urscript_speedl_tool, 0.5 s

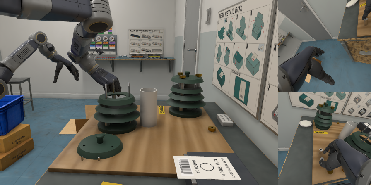R -115 241 936, 21 91 35, 86 0 -51, 15, tips 15 26 124, 15 68 125, 6 43 74, -10 41 66, -21 39 59. L -384 203 1082, 0 100 0, -79 0 -62, 96, tips 15 12 123, 21 -106 124, 4 -106 125, -13 -107 122, -28 -104 102. Base. Camera 321, 0 25 97, 100 0 0

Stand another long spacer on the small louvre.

speedl(in_tool([-0.010, 0.000, 0.022, 0.00, 0.00, 0.00]), a=5) # right
rq_move(214) # right
set_thumb([0.000, 0.000, 0.000]) # right
set_index([0.000, 0.000, 0.000]) # right
set_middle([0.000, 0.000, 0.000]) # right
set_ring([0.000, 0.000, 0.000]) # right
set_little([0.000, 0.000, 0.000]) # right
speedl(in_tool([0.000, 0.000, 0.000, 0.00, 0.00, 0.00]), a=5) # left
rq_move(0) # left
set_thumb([0.000, 0.000, 0.000]) # left
set_index([0.000, 0.000, 0.000]) # left
set_middle([0.000, 0.000, 0.000]) # left
set_ring([0.000, 0.000, 0.000]) # left
set_little([0.000, 0.000, 0.000]) # left
set_base([0.000, 0.000, 0.000])
